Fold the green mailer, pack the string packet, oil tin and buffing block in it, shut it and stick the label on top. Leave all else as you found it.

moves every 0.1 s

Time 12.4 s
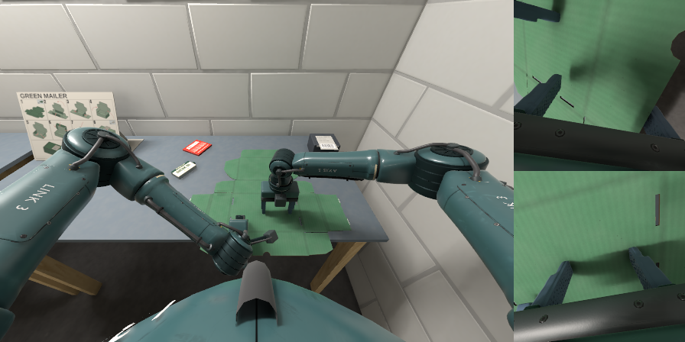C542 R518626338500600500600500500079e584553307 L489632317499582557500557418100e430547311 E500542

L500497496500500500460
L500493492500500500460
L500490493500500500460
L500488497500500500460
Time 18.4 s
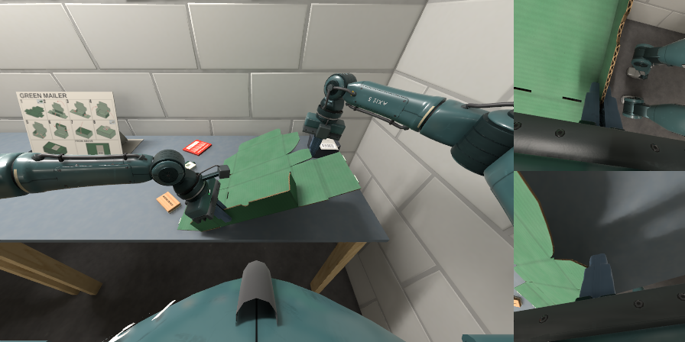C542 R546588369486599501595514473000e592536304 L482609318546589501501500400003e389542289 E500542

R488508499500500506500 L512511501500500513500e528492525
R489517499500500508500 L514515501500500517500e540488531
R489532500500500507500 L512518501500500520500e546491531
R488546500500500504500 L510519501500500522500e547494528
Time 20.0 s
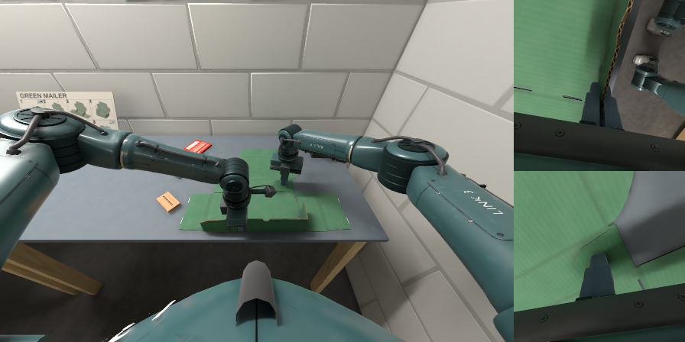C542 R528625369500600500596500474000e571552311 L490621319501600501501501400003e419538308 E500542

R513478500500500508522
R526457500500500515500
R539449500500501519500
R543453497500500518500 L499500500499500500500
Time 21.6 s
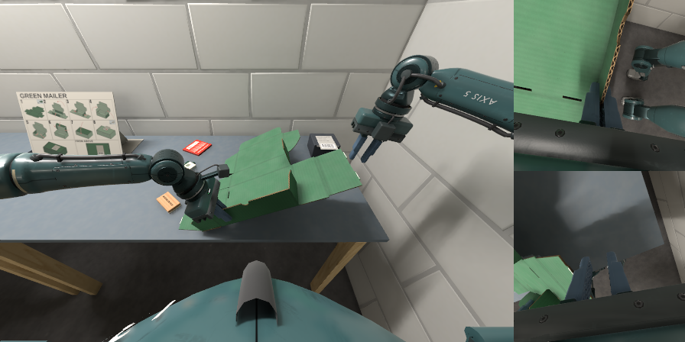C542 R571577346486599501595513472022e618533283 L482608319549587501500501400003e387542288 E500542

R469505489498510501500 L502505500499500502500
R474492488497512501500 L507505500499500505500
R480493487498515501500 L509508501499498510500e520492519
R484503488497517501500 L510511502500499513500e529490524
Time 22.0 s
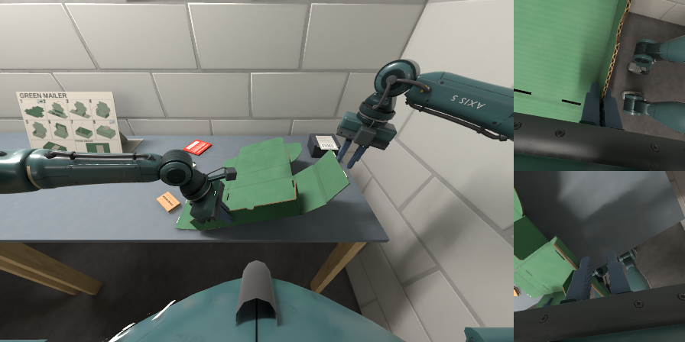C542 R560577341486599501588513455021e617533285 L483610318541591500500500400003e392541293 E500542

R485515493496519505500 L510514501500499516500
R484526497496519509500e503511498 L510515501500500518500
R484534497496518513500e507514493 L508516501500500519500
R483537495495518514500 L507515501500500518500
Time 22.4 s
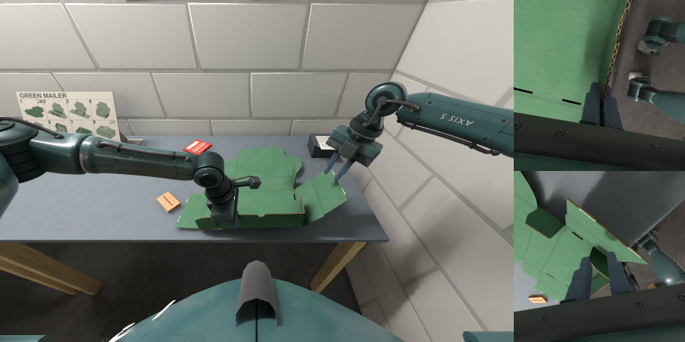C542 R553586339474597500571519432022e618536284 L487616319517599501500501400003e408538303 E500542

R482534491494518512500 L506514500499500514500
R481524488494518508500 L504510500499500511500
R487496484494517504500 L500508499499500508500
R492470479493518501500 L499504499
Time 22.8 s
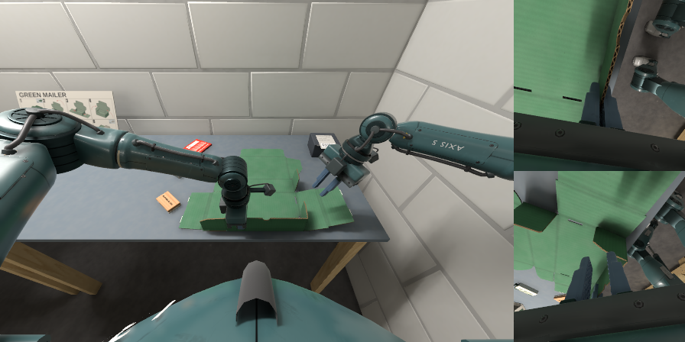C542 R546594334463593500548519415022e620540282 L490620319502600501501501400003e419537308 E500542

R488464475493519501500
R479476473492521502500
R466497476490522503500
R457516481490521504500e486501518
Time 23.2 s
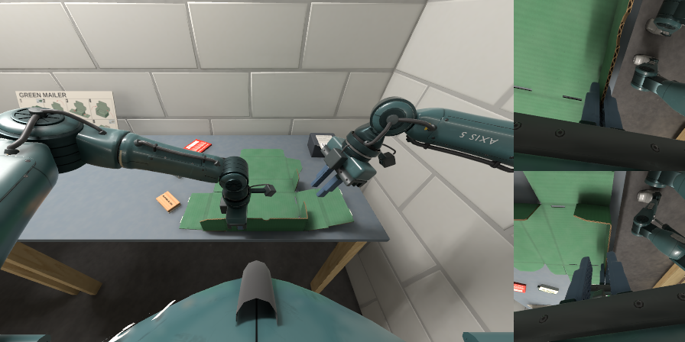C542 R540584325461592501524511404022e621537281 L489620319501600501501501400003e419537308 E500542

R456532487491518503500
R461539492493514502500
R471543496496508501500
R480544499
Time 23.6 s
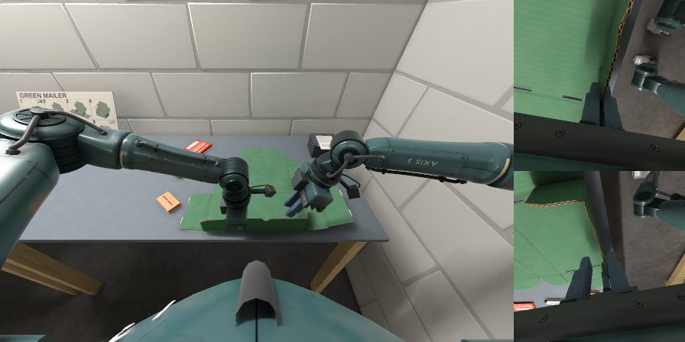C542 R522598320458591500500500400022e612542290 L489621319501600501501501400003e419538308 E500542

R485543500
R485539500e484516512
R487531500
R490522500
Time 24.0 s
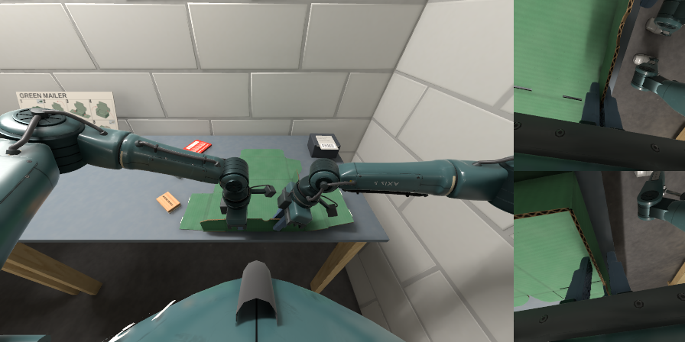C542 R514617320458591500499500400022e606549295 L490621319501600501501501400003e419538308 E500542

R495511500
R499503500
hold
hold
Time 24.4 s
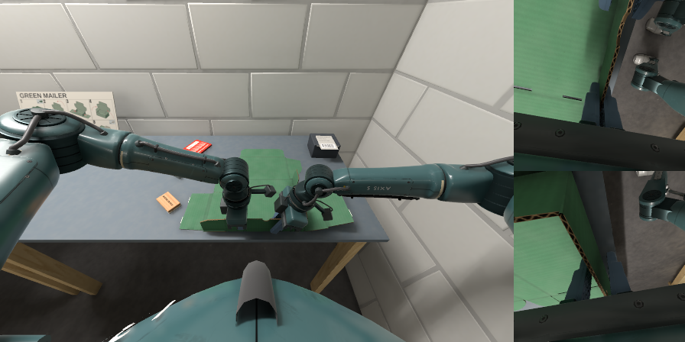C542 R513620320458591500499500400022e605551296 L489621319501600501501501400003e419538308 E500542

R500500500500500500478 L500501499499500501517
hold
hold
R500500500
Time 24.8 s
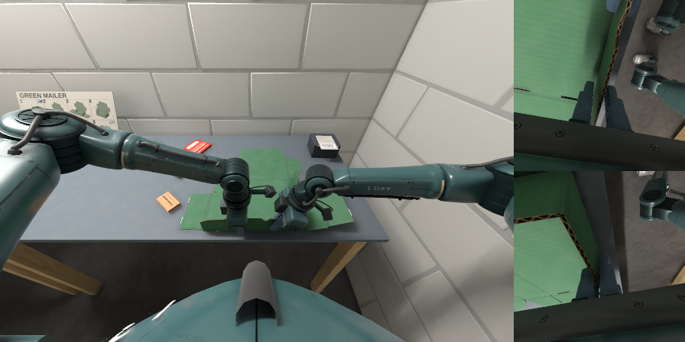C542 R513620320458591501499500400004e605551296 L489621318501600500501500400017e420538308 E500542

hold
hold
L500498500
L500486500
L500472500
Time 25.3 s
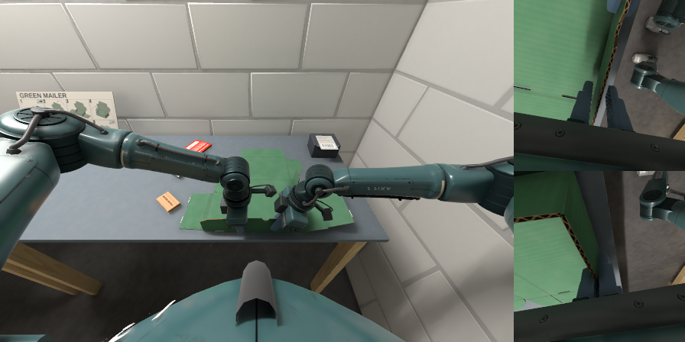C542 R513620320458591501499500400002e605551296 L489619318500600500501500400020e419537308 E500542

L499463500
L498462499500497500500e493478495
L489477497496479496500e481488491
L479494494492459492500e466501485
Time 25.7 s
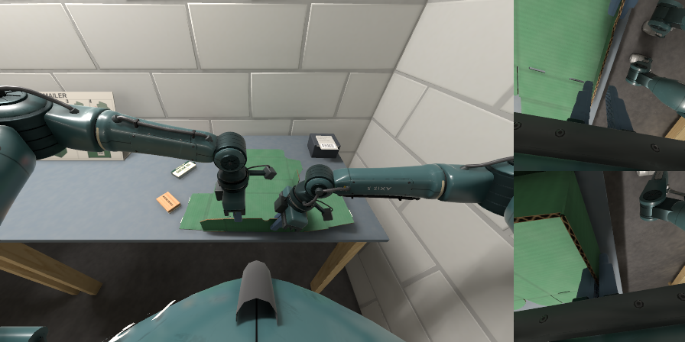C542 R513620320458591501499500400002e605551296 L488605318502600498512498401020e414529306 E500542

L473503492490449490500e456508479
L473504491490447490500e454509474
L474504491491447490500e453510469
L474504491491447490500e455510465
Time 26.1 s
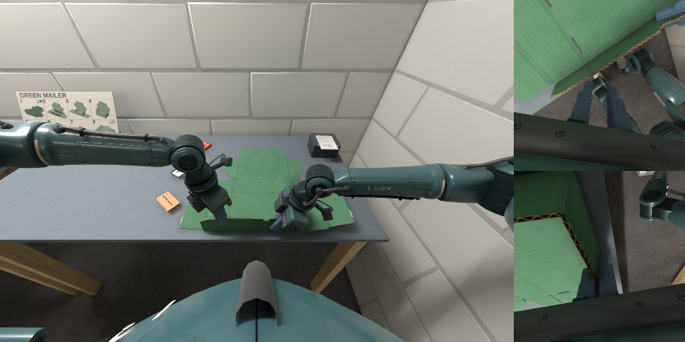C542 R513620320458591501499500400002e605551296 L476606315521597493576479438020e395533295 E500542

L474504492490448490500e459509462
L475503493490451491500e465508462
L484502495494469494500
L495501498498489498500
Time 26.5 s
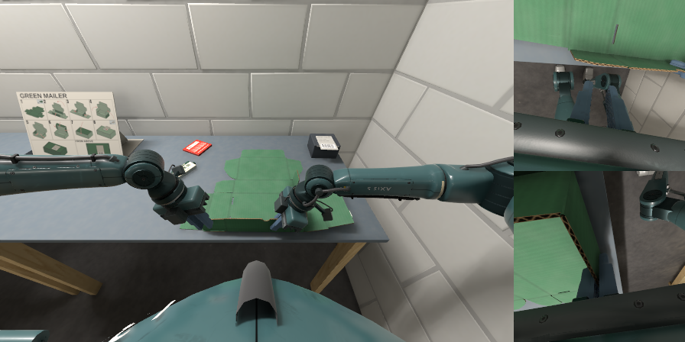C542 R513620320458591501499500400002e605551296 L466608312536593500593464499020e381537280 E500542

L500501500
hold
L499503501500500500480
L497521505
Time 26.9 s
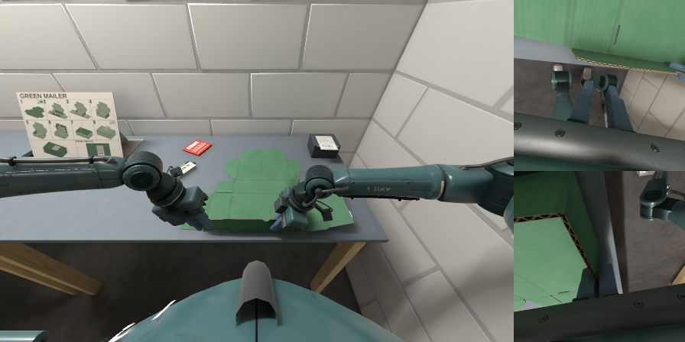C542 R513620320458591501499500400002e605551296 L466608312536593500593464500020e381537280 E500542

L494539511
L493535521500501500500
L495520529
L503507533e514500517
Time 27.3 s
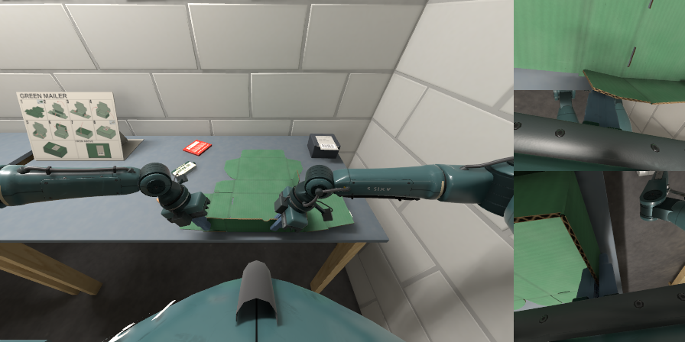C542 R513620320458591501499500400002e605551296 L464621320536593500593464500000e384543284 E500542

L511502533
L520500531
L528499525
L532500515
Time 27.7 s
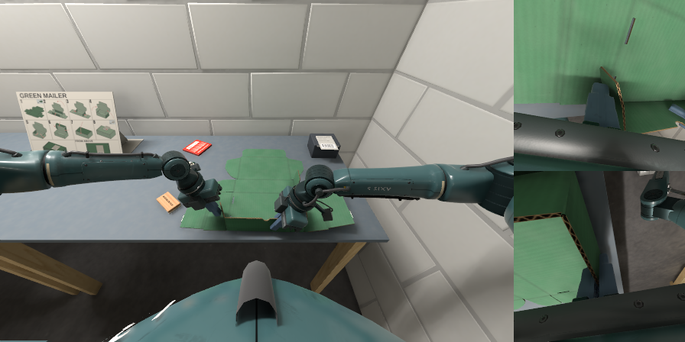C542 R513620320458591501498501400002e605551296 L472621332536593499593464500000e393543293 E500542

L533499507
L532500498
L529500490e518498512
L524500484e514495509
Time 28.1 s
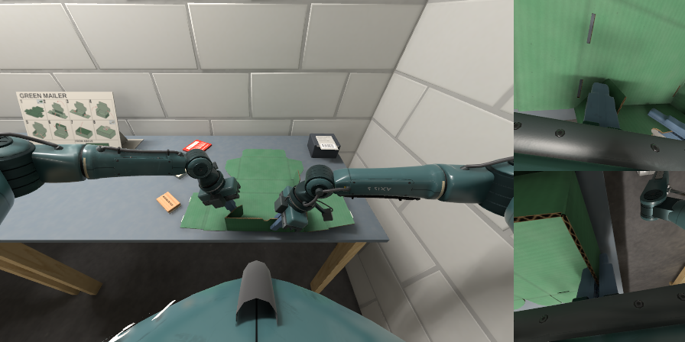C542 R513620320458591501498501400002e605551296 L484621333536593500593464500000e402543300 E500542

L519500482e510496506
L513500484
L507500487
L503501492
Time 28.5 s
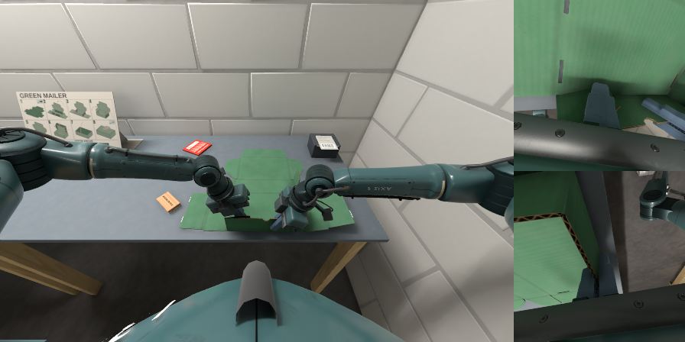C542 R513620320458591501499500400002e605551296 L491621326536593500593464500000e405542302 E500542

L499498499
L490488513
L479476525
L469466524
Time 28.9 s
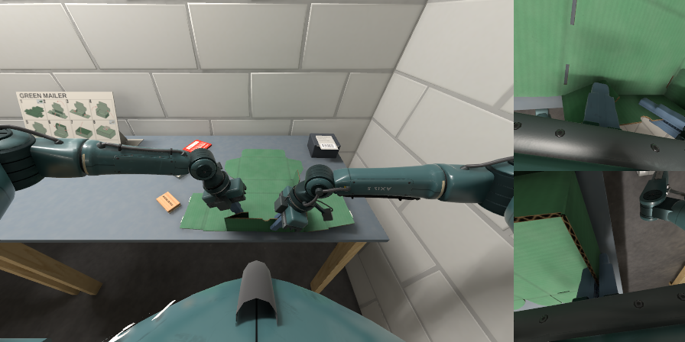C542 R513620320458591501499500400002e605551296 L487616330536593500593464500000e402540300 E500542

R500500500 L462462519500500501500
R501497500500499504500 L461466527500500505500
R502493500500499509500 L464473541500500509500e505482502
R504489500499500514500 L470477553500500509500
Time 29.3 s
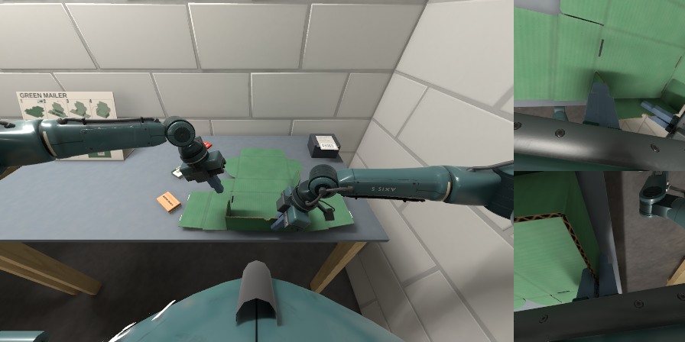C542 R514618320453588501500501400002e608552294 L471602343530595500595470500000e397534296 E500542

R506486500499500517500 L475479557500500507500
R507485500499501518500 L479480554500500505500
R508485500499501518500 L484480548500500504500
R509487500499501517500 L490486532500500505500
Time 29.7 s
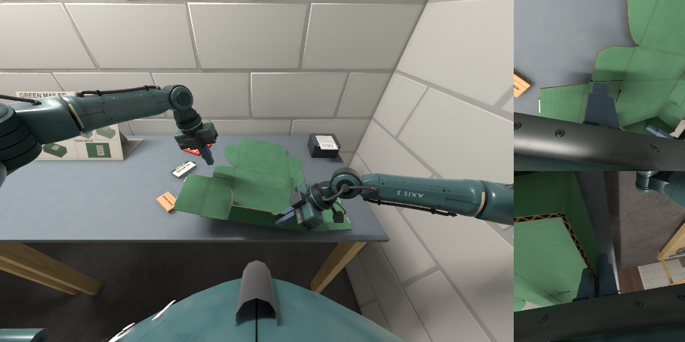C542 R517612320433574500500500400002e617555283 L462593365523597499597477500000e408532303 E500542

R508489500500501515500 L495495517501500505500
R506493500500501511500 L497509506501500504500
R504495500499500508500 L499519502
R502498501 L512524501e509508505
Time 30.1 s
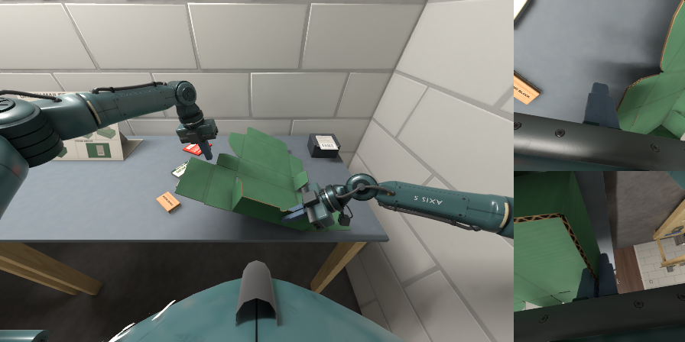C542 R520609320421561501500501400002e622558276 L460595369518598500598482499000e412533305 E500542

L525521500e516505507
R497503500499500497500 L527509500500500499500
R494507499499500492500 L519498500500499498500
R490510498499500487500 L515496500500500495500
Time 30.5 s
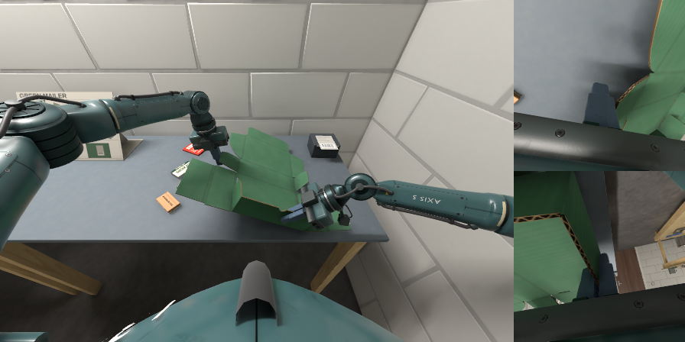C542 R519609320423564501499501400002e620557278 L468600369518598499598482500000e417534307 E500542

R489513498499499483500 L516502500501500493500
R490516499499498480500 L516517500500500495500
R491516500499498480500e474488531 L516531500
R493516500500499482500e473489528 L519539500500500500500
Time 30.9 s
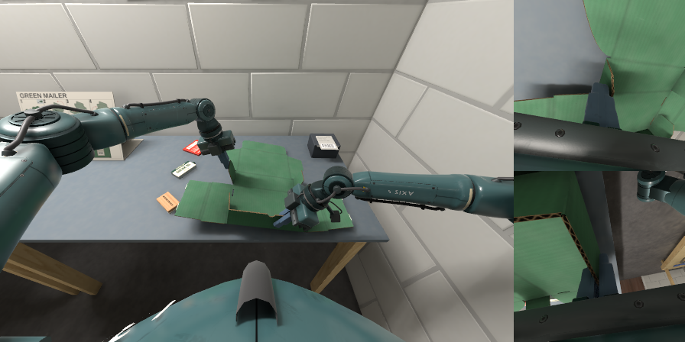C542 R515615320442581501499500400002e611552290 L475604369525597499597475500000e420539308 E500542

R495514500500499485500 L522539500501500502500
R497508500500500491500 L523531500501500509500
L523523501500500515500
R500501499 L519519501500500517500
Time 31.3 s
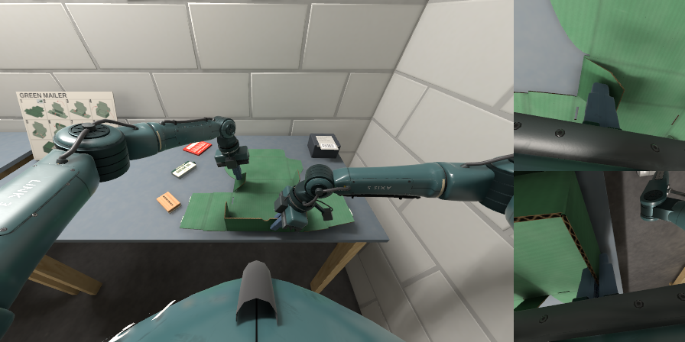C542 R513620320458591501499501400002e605550296 L486620369514599500599486500000e434545311 E500542

R500501499499499500500 L512518500500500515500
L505515500
L503511500500500503500
hold
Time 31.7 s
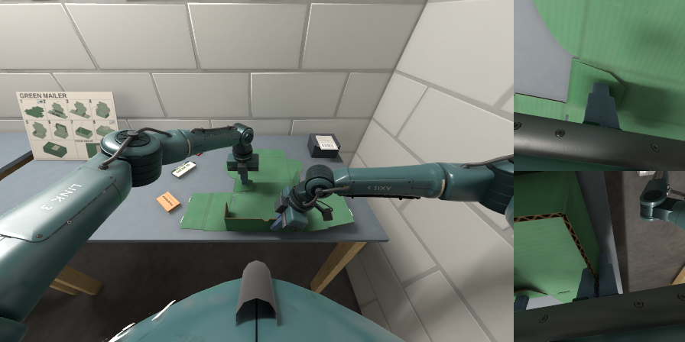C542 R513620320458591501499501400002e605550296 L489626369500600499600500500000e446549312 E500542

hold
L500501500
R500500500
L499497500500500498540
L490478500500500492540e471482501
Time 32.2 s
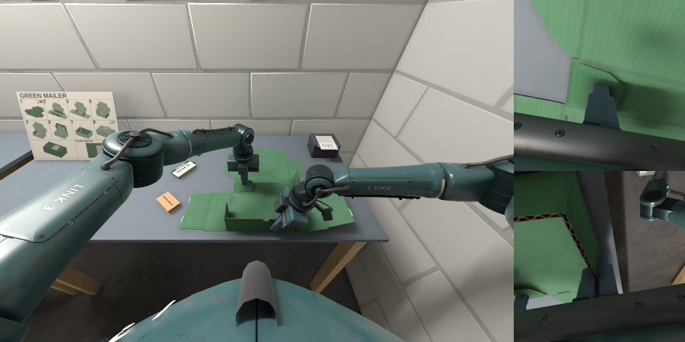C542 R513620320458591501499500400002e605550296 L489626369501600500600499500000e445549312 E500542

L482456500500503486540
L480446500502521489540
L485451499504541496540
L486465499503551504540e494483498
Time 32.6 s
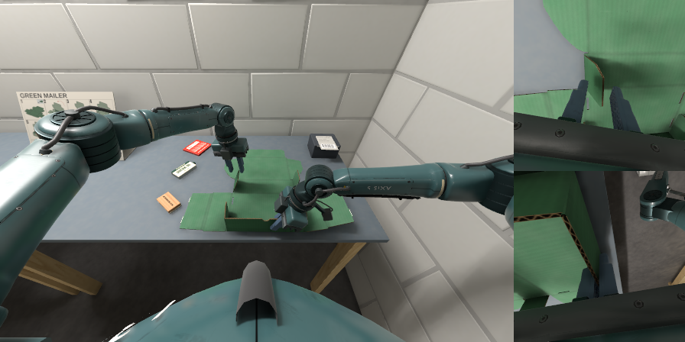C542 R513620320458591501499501400002e605550296 L482607369514599500594487470036e429538311 E500542

L483480499501554508540e505488500
L486493498499555508540e511496502
L491502498497554505536e513504503
L496510500496553501500e515508503
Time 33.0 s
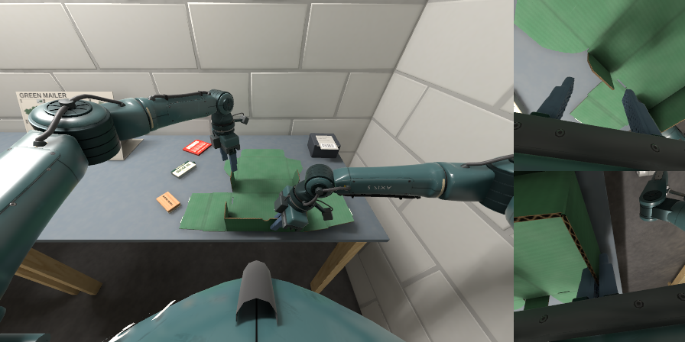C542 R513619320458591501499500400002e605550296 L477601368503600495554494416068e432536311 E500542

R500501500 L499517501496550498500e512515502
R500503500 L500526501497532498500e510517501
R500505500 L500533500
R500508500 L500534500
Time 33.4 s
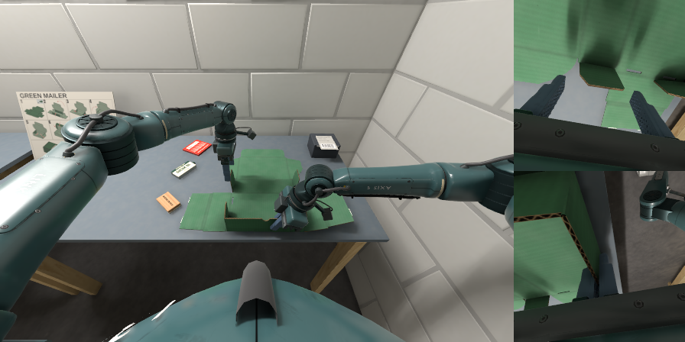C542 R513620320458591501500501400002e605550296 L476612368500599489500489401090e437543312 E500542

R500510499 L500530498
L500517493
L500504488
L499491486
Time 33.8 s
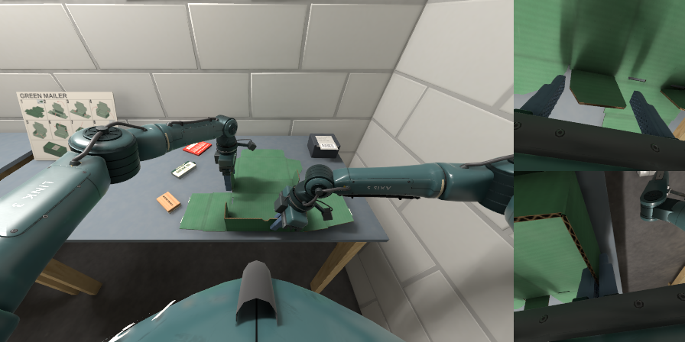C542 R513620320458591501500501400002e605550296 L476619365500599489500489401090e434546312 E500542

L500484485
L500482482
L500484479
L500488477e482486495
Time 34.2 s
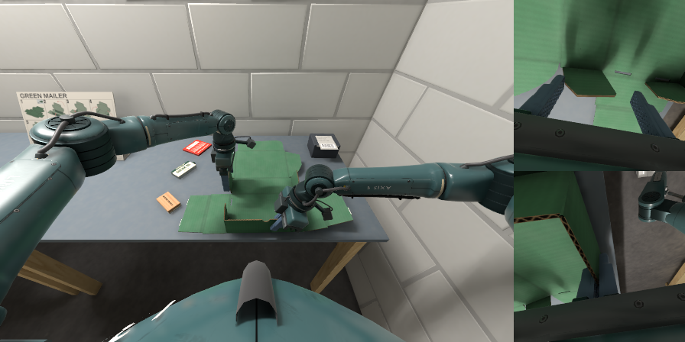C542 R513620320458591500502500400002e605550296 L476612359500600491500491400092e425541310 E500542

R500510502 L501492475
L501497473
L500501473498501500500
L500504474499501500500
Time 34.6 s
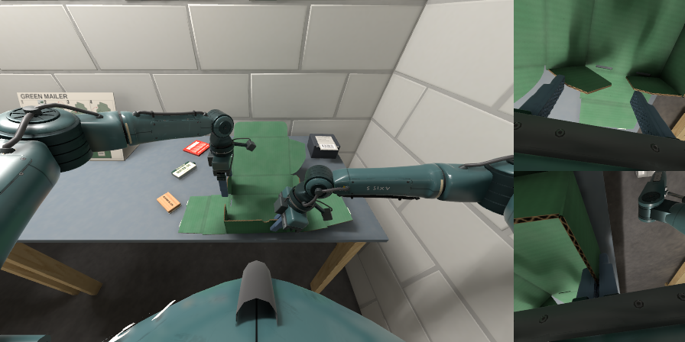C542 R513620320458591500502500400002e605551297 L476608350500600493500493400092e418537308 E500542

L500508475500500500500
L500511477501500500500
L501513480501500501500
R500507502 L501515486500500501500e498500499
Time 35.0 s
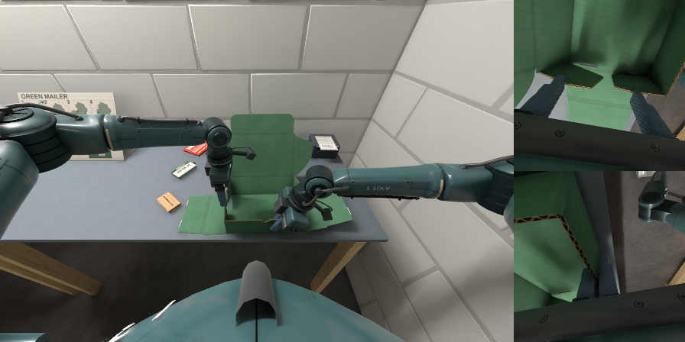C542 R513620320458591500502501400002e605551297 L477609342500600500500500400091e413536306 E500542

R500504502 L500516492500500500500
R500503502 L499514495
L498513497
hold
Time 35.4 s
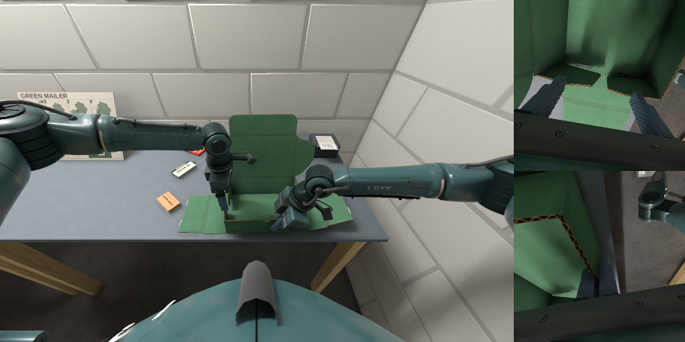C542 R513620320458591500501501400002e605550297 L477610340501600504500504400090e412534306 E500542

L498512499496500501500
hold
hold
R500503503499502500533 L498512499496500501467
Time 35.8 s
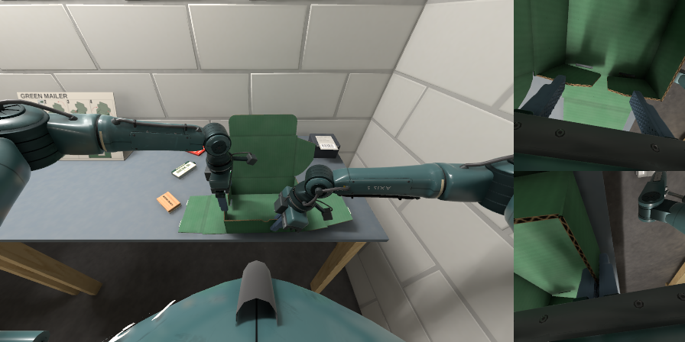C542 R513620320458591500501501400002e605551297 L477610340500600504500504400090e412534306 E500542

hold
R500502502500502500500 L498511499495500500500
hold
hold
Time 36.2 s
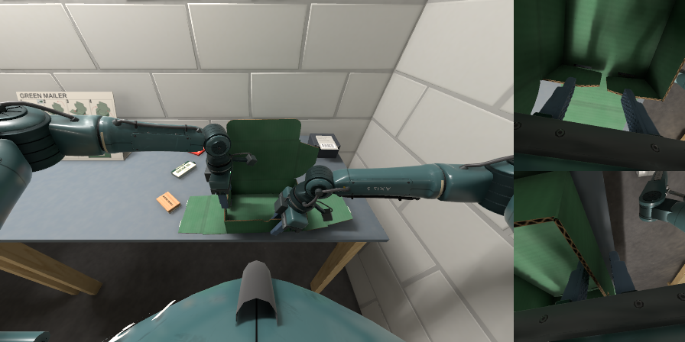C542 R513620320458591500500500400028e605551296 L477611339501600502500502400064e412535305 E500542

L499507500498500501500
R501498501
R508484499500498500500
R516468497500496500500
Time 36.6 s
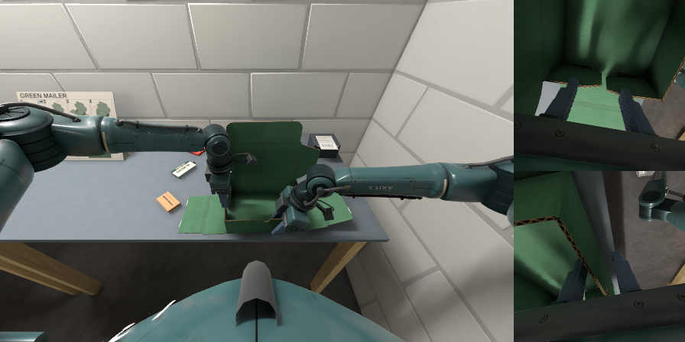C542 R514618320458591500500500400035e606549295 L477611339500600501500501400057e412535305 E500542

R519461498
R521461500501496499500
R534462504509483496500
R550465508518468494500
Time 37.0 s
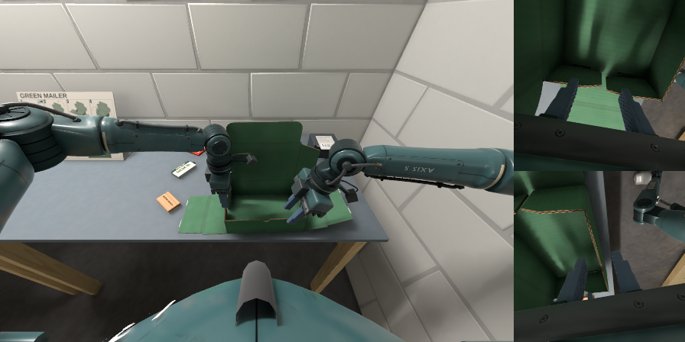C542 R523602319459591500507503400035e615541288 L477611339500600501500501400057e412535305 E500542

R562474513521459493500
R569484518521455492500e527494461
R570495518520455491500e522497463
R570502516519455490500e519500464
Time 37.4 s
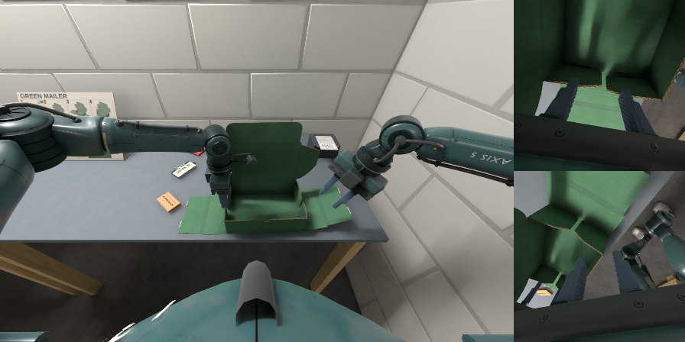C542 R553592325468594507569528433035e626539272 L477612339500600501500501400057e412535305 E500542

R569515513518455489500
R568526510517456490500
R549524506512468493500
R522512503506486496500
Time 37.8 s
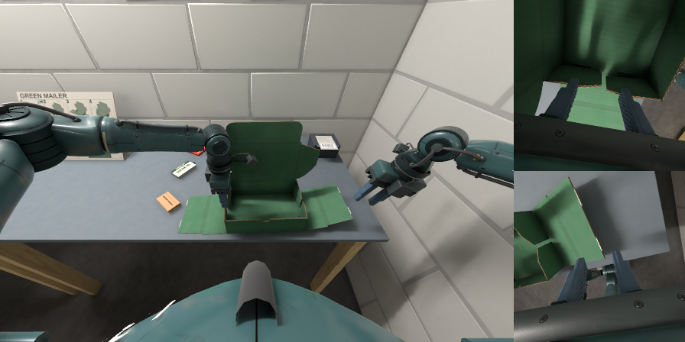C542 R580600329475596513596527489035e632541258 L477611339500600501500501400057e412535305 E500542

hold
hold
hold
hold
hold
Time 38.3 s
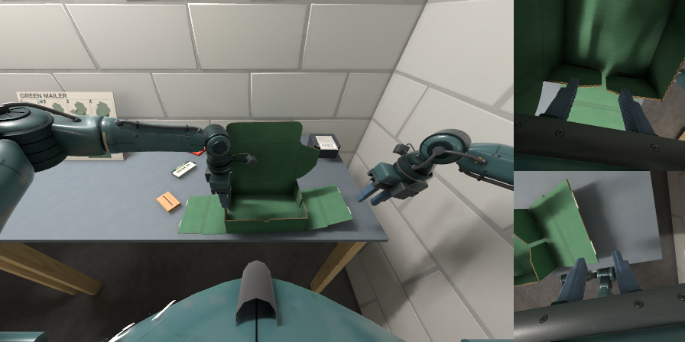C542 R581600329476596514596525492035e632541258 L477611339500600501500501400057e412535305 E500542

R499501501
hold
hold
R500512505501493505478
